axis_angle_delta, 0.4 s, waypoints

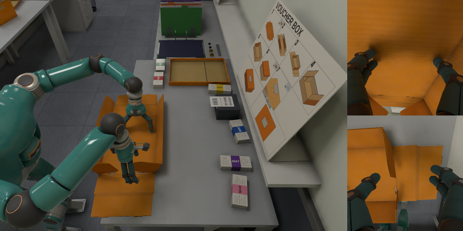R 618 -139 135, 14 2 -99, 3 -100 -2, 96, tips 0 -57 146, 12 55 147, -12 55 147. L 584 135 20, -2 -24 -97, 100 3 -2, 109, tips 0 64 145, 12 -63 147, -12 -62 147. Base. Camera 772 -595 871, -1 70 -72, 100 1 -1

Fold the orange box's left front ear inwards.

right position: -0.2 0.3 -0.1; rotation: -0.01 0.00 1.00 4.0; gripper: 10.7; thumb: 0.0 -0.8 0.0; index: 0.0 0.8 0.0; middle: 0.0 0.8 0.0
left position: -0.2 0.1 -0.9; rotation: -0.01 -0.87 0.49 1.3; gripper: 10.0; thumb: 0.0 -0.6 0.0; index: 0.0 0.6 0.0; middle: 0.0 0.5 0.0
base: 0.1 0.0 0.0
